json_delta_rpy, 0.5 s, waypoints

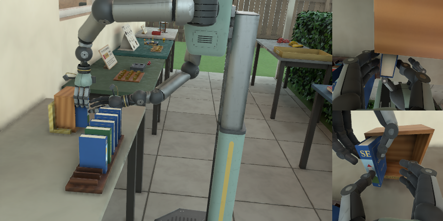R 552 -4 110, 94 21 -25, 21 -98 0, 56, tips 0 -38 145, 23 36 146, 0 36 146, -23 36 146. L 578 42 150, 1 3 -100, 4 -100 -3, 36, tips 0 27 144, 23 -26 146, 0 -26 146, -23 -27 146. Base. Camera 62 1460 682, 8 -93 -35, -99 -11 6

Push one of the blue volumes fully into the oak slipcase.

{"right": {"position": {"x": 48.4, "y": -0.5, "z": 0.0}, "rotation": {"roll": -0.1, "pitch": 0.1, "yaw": -0.3}, "grip": 0.43, "thumb": {"thumb_x": 0.0, "thumb_y": 1.2, "thumb_z": 0.1}, "index": {"index_x": 0.0, "index_y": 0.4, "index_z": -0.1}, "middle": {"middle_x": 0.0, "middle_y": 0.4, "middle_z": -0.1}, "ring": {"ring_x": 0.0, "ring_y": 0.4, "ring_z": -0.1}}, "left": {"position": {"x": -9.9, "y": -1.1, "z": 40.0}, "rotation": {"roll": 0.0, "pitch": 0.1, "yaw": 0.0}, "grip": 0.33, "thumb": {"thumb_x": 0.0, "thumb_y": 3.1, "thumb_z": 0.8}, "index": {"index_x": 0.0, "index_y": -2.0, "index_z": -0.1}, "middle": {"middle_x": 0.0, "middle_y": -2.0, "middle_z": -0.1}, "ring": {"ring_x": 0.0, "ring_y": -2.1, "ring_z": -0.1}}, "base": {"forward": 0.1, "left": 0.3, "turn_left": -0.1}}
